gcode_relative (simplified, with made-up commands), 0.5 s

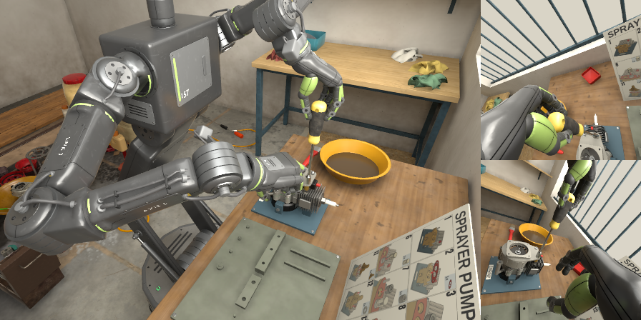R 435 -185 1043, -1 34 -94, 52 81 29, 46, tips 15 16 124, 24 78 125, 7 77 125, -10 41 66, -21 39 60. L 457 -31 1149, 0 1 -100, -87 -50 0, 24, tips 16 -27 124, 22 -65 125, 4 -67 126, -13 -59 122, -28 -61 109. Base. Camera 604 -639 1476, -40 70 -60, 87 48 -2

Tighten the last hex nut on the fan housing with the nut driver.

T1 G91 G1 X0.4 Y0.0 Z-0.2 A0.0 B0.0 C0.0 S45.8
T2 G91 G1 X-2.3 Y0.4 Z-0.6 A-0.2 B-0.3 C-56.4 S9.2
T2 M100 (middle) -0.3 0.9 -0.5
